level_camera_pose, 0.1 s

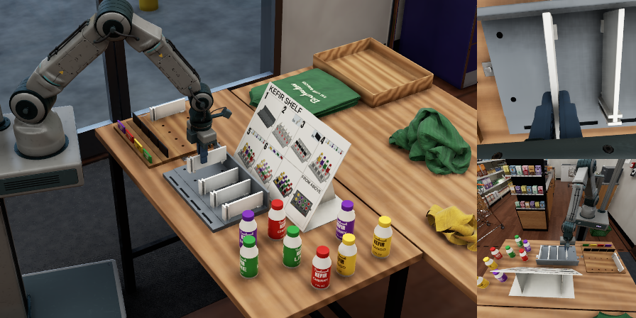R -118 1360 1931, 0 100 0, 52 0 -85, 5. Base. Camera 1438, 0 58 82, 100 0 0
R471840733500600500552500415005 B500500500

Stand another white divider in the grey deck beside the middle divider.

R470846733500600500552500415000
